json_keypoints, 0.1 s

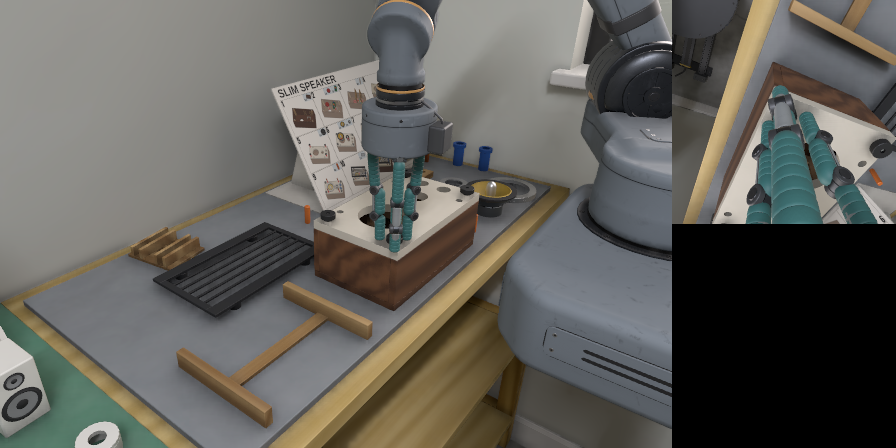R 387 -25 136, -1 -1 -100, 41 91 -1, 31. Base. Camera 20 584 524, 55 -70 -47, -79 -62 0
{"arm": {"points": [387.6, -23.3, 255.8, 376.5, -47.8, 136.1, 397.2, -1.2, 135.5]}, "base": [0.0, 0.0, 0.000]}

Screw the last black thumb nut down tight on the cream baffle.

{"arm": {"points": [386.9, -24.4, 255.8, 387.3, -44.6, 135.9, 384.8, -5.7, 135.6]}, "base": [0.1, 0.0, 0.000]}
